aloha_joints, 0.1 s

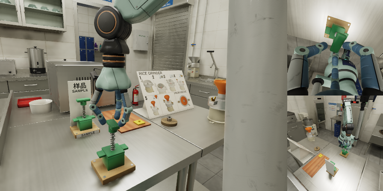R joints -44 2 119 -8 52 141, 264 256 177, 0 0 -100, -5 -100 0, 42, tips 0 -29 146, 25 15 147, -25 14 147. Torso joints 254. Base. Camera -150 365 356, 87 -42 -24, -43 -90 4
[-0.767, 0.040, 2.081, -0.131, 0.912, 2.462, 0.30, 0.000, -0.029, 0.146, 0.025, 0.015, 0.147, -0.025, 0.014, 0.147, 0.254, 0.000, 0.000, 0.000]

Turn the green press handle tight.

[-0.768, 0.039, 2.079, -0.131, 0.917, 1.965, 0.30, 0.000, -0.030, 0.146, 0.025, 0.014, 0.147, -0.025, 0.014, 0.147, 0.254, 0.000, 0.000, -0.001]
